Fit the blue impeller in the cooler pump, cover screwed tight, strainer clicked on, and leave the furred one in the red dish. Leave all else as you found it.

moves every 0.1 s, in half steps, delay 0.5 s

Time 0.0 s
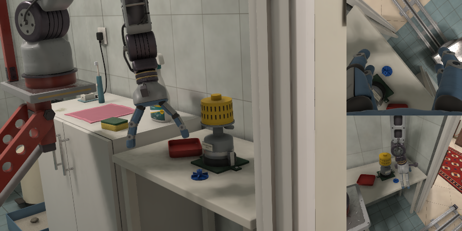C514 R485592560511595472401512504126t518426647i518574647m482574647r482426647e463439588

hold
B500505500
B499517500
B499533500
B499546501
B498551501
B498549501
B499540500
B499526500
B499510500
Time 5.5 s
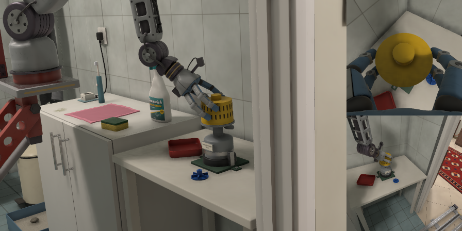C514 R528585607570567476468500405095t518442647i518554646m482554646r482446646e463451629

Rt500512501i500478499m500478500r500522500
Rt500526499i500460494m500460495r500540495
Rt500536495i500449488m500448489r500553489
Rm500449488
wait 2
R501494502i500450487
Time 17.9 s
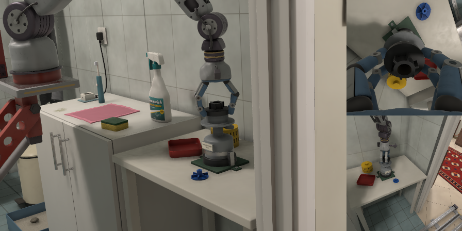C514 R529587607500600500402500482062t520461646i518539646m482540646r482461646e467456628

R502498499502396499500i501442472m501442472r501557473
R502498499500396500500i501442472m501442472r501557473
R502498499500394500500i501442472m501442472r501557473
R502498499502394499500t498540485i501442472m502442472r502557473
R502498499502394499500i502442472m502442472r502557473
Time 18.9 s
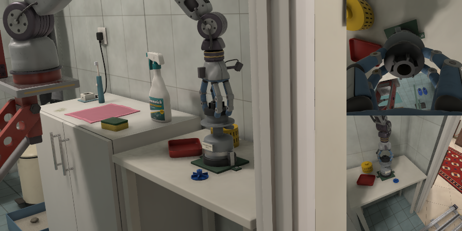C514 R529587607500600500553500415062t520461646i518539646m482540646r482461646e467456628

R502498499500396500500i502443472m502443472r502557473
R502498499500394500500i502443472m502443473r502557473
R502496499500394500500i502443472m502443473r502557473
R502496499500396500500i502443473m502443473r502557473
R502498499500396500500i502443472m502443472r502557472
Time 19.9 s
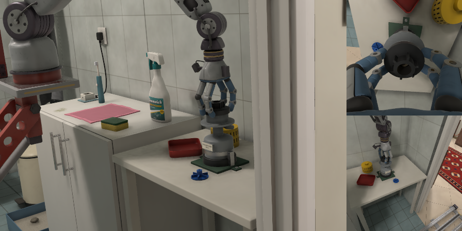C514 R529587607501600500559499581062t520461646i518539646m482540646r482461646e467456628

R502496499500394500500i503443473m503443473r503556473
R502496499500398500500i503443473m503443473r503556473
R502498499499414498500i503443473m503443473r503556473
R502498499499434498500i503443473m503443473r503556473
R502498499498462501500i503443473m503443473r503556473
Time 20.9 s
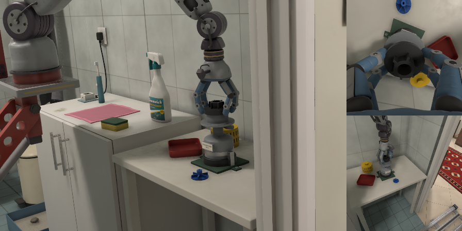C514 R529587607500600500414500551062t520461646i518539646m482540646r482461646e467456628

Rt500499500i500500501m500500501r500500501
hold
R500498500500500500500t500499500i500499500m500499500r500499500
Ri500499499m500499499
R499500498500504500500t500498499i500501499m500501499r500498499
R500500500500522500500t499494500i500504500m500504500r500495500
R500500500500544500500i500504500m500504500r500494500
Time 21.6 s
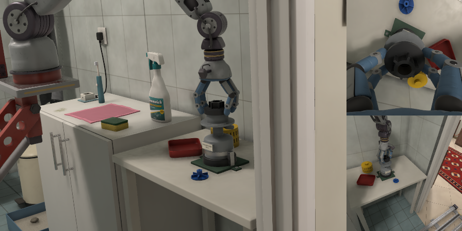C514 R529587606500600500413500549067t520460646i518542647m482543647r482459647e467456628

R500500500500570500500t499497501r500497500
R500500500500592500500i500501500m500500499
R500500500500602500500t500501500m500499500
R500500500500604500500t500501500
R500500500500604500500
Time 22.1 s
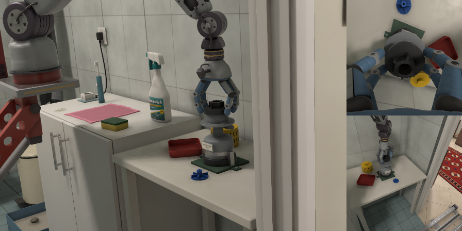C514 R529586606500600500422500563076t519454646i518546647m482546647r482454647e466455628

R500500500500602500500i500499500
R500500500500602500500
R500500500500604500500
R500500500500604500500
R500500500500602500500
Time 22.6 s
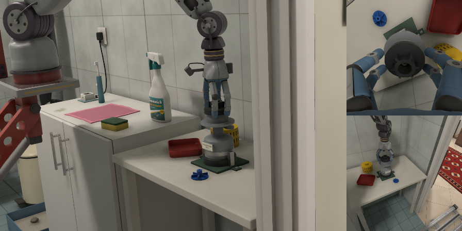C514 R529586606500600500504500600077t519454647i518547647m482546647r482454647e466455628

R500500500500602500500
R500500500500604500500
R500500500500604500500
R500500500500602500500
R500500500500602500500
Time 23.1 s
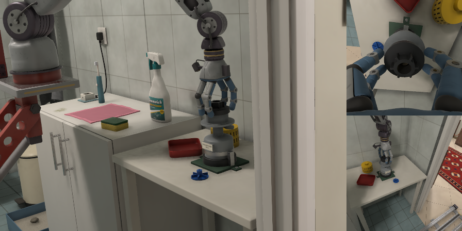C514 R529586606500600500585500553076t519454647i518546647m482546647r482454647e466455628

R500500500500600500500
R500500500500586500500
R500500500500564500500
R500500500500536500500
hold
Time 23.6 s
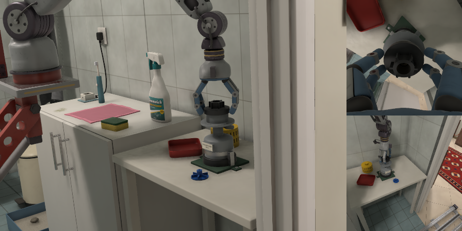C514 R529586606500600500592500460076t519454647i518546647m482546647r482454647e467456628

hold
hold
R500500500499498498500t500503500i500497500m500496500r500504500
Rt500504500i500495500m500495500r500505500
R500500500500498500500t500505500i500495500m500495500r500505500
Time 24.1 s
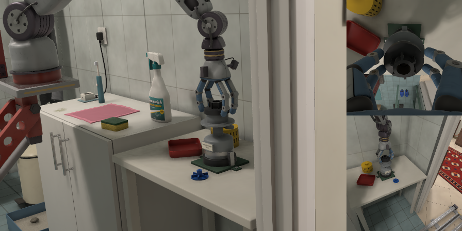C514 R529586606500600500561500421076t519454647i518546647m482546647r482454647e467456628

Rt499500500i500495500m500495500r500501500
Rt500499500i500495500m500499500
R500500500500496500500t500501500i500499500m500499500r500502500
R500500500500478500500t500519498i500477496m500476496r500526496
R500500500500456500500t500535491i500455485m500454485r500548485
R500500500500428500500t500545484i500442472m500442472r500559473
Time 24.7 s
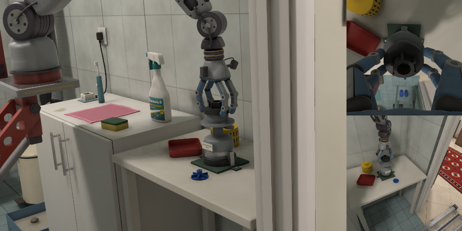C514 R529586606500600500562500422069t519457647i518542647m482542647r482457647e466455628

R500500500500408500500
R500498500500400500500t499542484
R500498500500398500500
R502498499500398500500
R501498497500398500500
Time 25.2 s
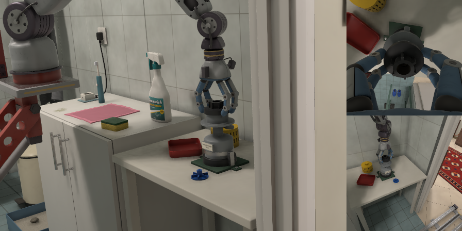C514 R529587606500600500579500439063t519460646i518539647m482539646r482460646e466455628

R501498497500398500500
R502498499500398500500
R502498499500398500500
R501498497498396501500
R501498497498396501500
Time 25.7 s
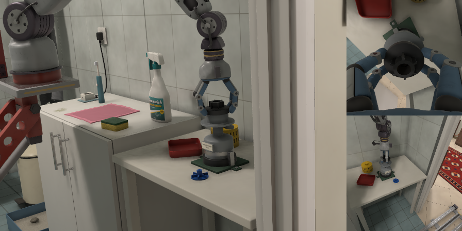C514 R529586607501600500596499529062t520461646i518539646m482539646r482460646e466455628

R502498499500398500500
R502498499500398500500
R501498497500398500500
R501498497500398500500
R502498499497400499500
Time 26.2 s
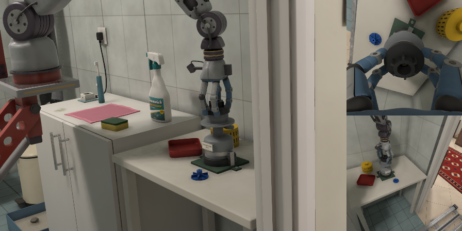C514 R529586607500600500530500595062t520461646i518539646m482539646r482461646e466455628

R502498499497416499500
R502498499500436500500
R502498499500464500500
hold
hold
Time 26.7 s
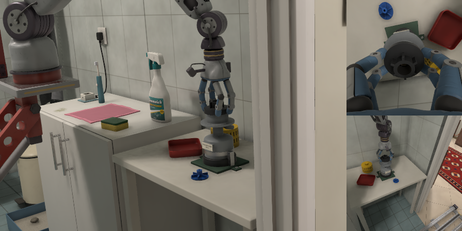C514 R529586607500600501439499580062t520461646i518539646m482539646r482461646e466455628

R502498499499498498500t499532491i501454483m501454483r501545484
Rt499511499i500483498m500483498r500517498
Rt500499500i500500501m500500501r500500501
R502498499500500500500r500499500
Rt500499500i500499500m500499500
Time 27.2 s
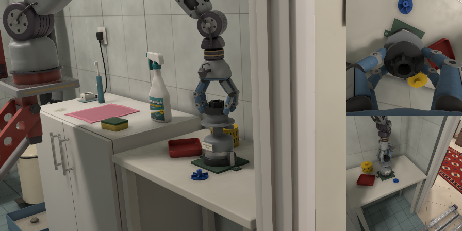C514 R529586607500600500413500550062t520461646i518539646m482539646r482461646e466455628

R499500498500504500500i500499499m500499499r500500499
R499500498499522498500t500498499i500501499m500501499r500498499
R500500500499544498500t500495500i500504500m500504500r500495500
R500500500500572500500t499495500i500505500m500504500r500494500
R500500500501592502500t499497501r500497501
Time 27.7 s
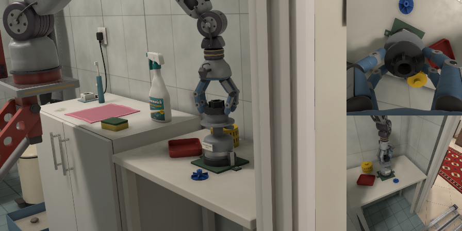C514 R529586607500600501413500549067t520459646i518542647m482542647r482459647e466455628

R500500500500602500500i500501500m500501500
R500500500500604500500t499501500r500501500
R500500500500602500500m500499500
R500500500500602500500
R501500502500604500500
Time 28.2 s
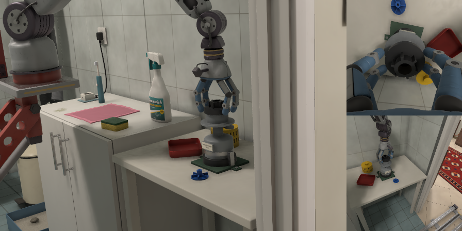C514 R529586606500600500440500580076t519454646i518546647m482546647r482453646e466455628

R500500500500604500500
R500500500500602500500
R500498500500602500500
R500498500500604500500
R500500500500604500500
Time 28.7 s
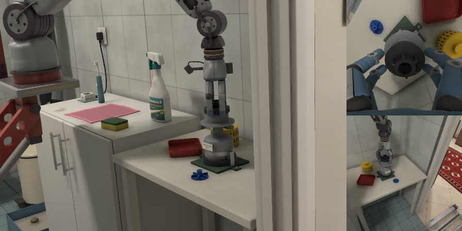C514 R529586606500600500532500595076t518454646i518547647m482546647r482454646e466455628

R500500500500602500500
R500500500500602500500
R500500500502604499500
R500500500500600500500
R500498500500584500500
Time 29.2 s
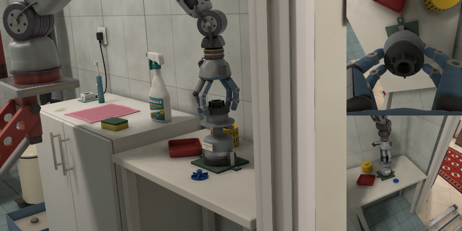C514 R529586606500600500596500526076t518454646i518547647m482546647r482454646e466455628

R500500500500564500500
R499500498500536500500
R500500500500512500500
hold
hold
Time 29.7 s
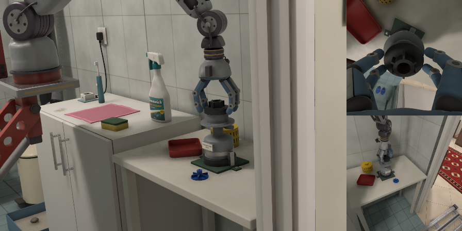C514 R529586606500600500578500437076t518454646i518547647m482546647r482454646e466455628

Rt500502500i500499500m500498500r500502500
R500500500500498500500t500505500i500495500m500495500r500505500
Rm500495500r500505500
R500500500500498500500t500505500i500495500m500495500r500505500
Rt500499500i500495500m500495500r500501500
R502500499500496500500i500495500m500499500
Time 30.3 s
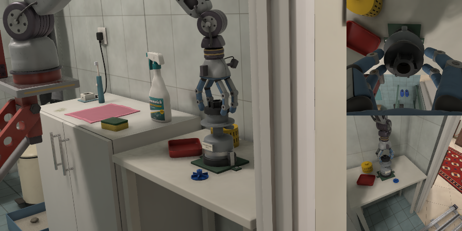C514 R529586606500600500562500421076t518455646i518546647m482546647r482454646e466455628

R502500499500478500500t500508500i500489499m500489499r500512499
R500500500500456500500t500527494i500467491m500466491r500536491
R500500500500430500500t500542487i500449478m500448478r500555477
R500498500500408500500t500544483i500443472m500443472r500559472
R500498500500400500500
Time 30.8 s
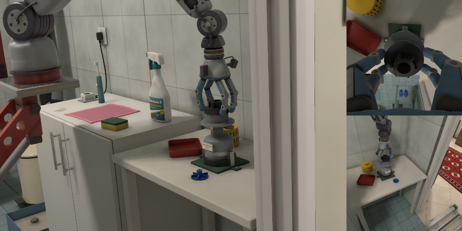C514 R529586606500600500564500423068t518457646i518541647m482541647r482457647e466455628

R500498500500398500500t499542484r500557473
R502498499500398500500
R502498499500398500500
R500498500500398500500
R500498500500396500500
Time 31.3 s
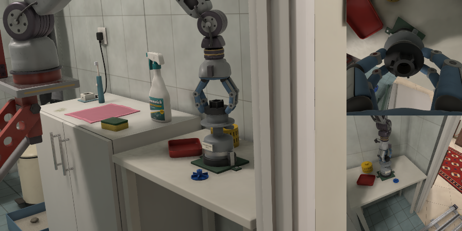C514 R529586606500600500598500481062t519461646i518539646m482539646r482461646e466455628

R502498499500396500500
R502498499500398500500
R501498497500398500500
R499498498500398500500
R500498500500398500500
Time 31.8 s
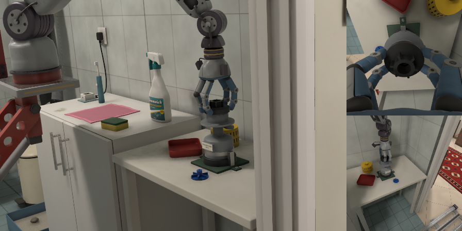C514 R529586607500600500571500570062t519461646i518539646m482539646r482461646e466455628

R502498499500398500500
R501498497500398500500
R501498497500400500500
R501498497500416500500
R502496499500436500500
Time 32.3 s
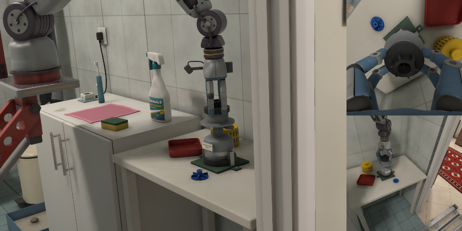C514 R529585607500600500483500599062t519461646i518539646m482539646r482461646e466455628

R500490500500464500500
R499484498
R499488498
hold
hold
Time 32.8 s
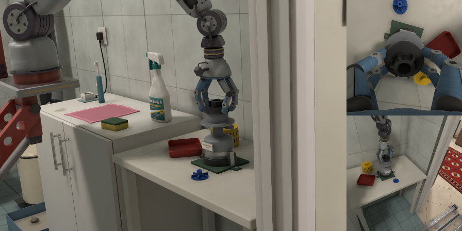C514 R529585607500600500416500554062t519461646i518539646m482539646r482461646e466455628

hold
hold
hold
R498502501
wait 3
R501476494t499541485i501444473m501444473r501556473
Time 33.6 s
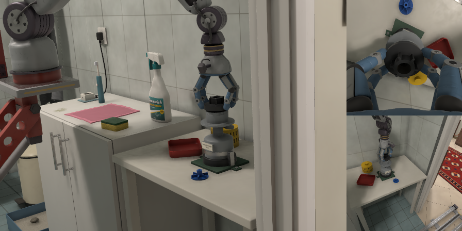C514 R529583606500600500413500550062t519461646i518539646m482539646r482461646e465453628

R503456482500502500500i501444474m501444474r501556474
R506462449500508500500i501444474m501444474r501555474
R510484418500514500500t499540486i501445475m501445475r501555475
R510502404500516500500i501445475m501445475r501555475
R512512403500514500500i501445475m501445475r501555475
R512522403500514500500i501445475m501445475r501555475
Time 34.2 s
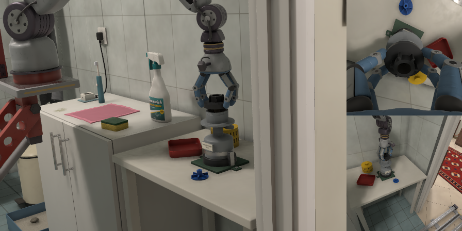C514 R529578605500600500414500551062t519461646i518539646m482539646r482461646e463451628

R510528404500514500500i501445475m501445475r501555475
R509542409498512501500i501445475m501445475r501555475
R509556421497510499500i501445475m501445475r501554475
R508574438499508498500i501445475m501445475r501554475
R506586454499506498500i501445475m501445475r501554475
